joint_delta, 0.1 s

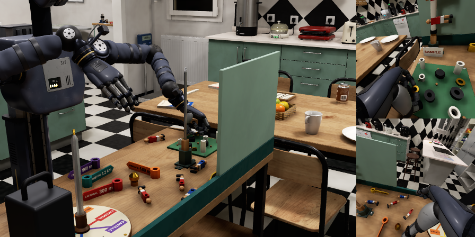R joints 95 49 -72 111 -109 78 -99, 561 -130 291, 6 40 -92, 99 -17 0, 96, tips 15 -12 123, 21 106 124, 4 106 125, -13 107 122, -28 104 102. L joints 42 82 -68 121 28 -51 110, 494 367 18, 26 -32 -91, -77 -63 0, 8, tips 18 -30 106, 18 -62 107, 6 -44 72, -10 -40 64, -21 -39 57. Torso joints 657. Base. Camera 1373 -966 600, -56 77 -30, 81 59 0

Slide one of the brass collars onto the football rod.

R500500500499500500499500 L540499532530567442458498t500500499i500502500m500500497r500500497l501499497 B500500500
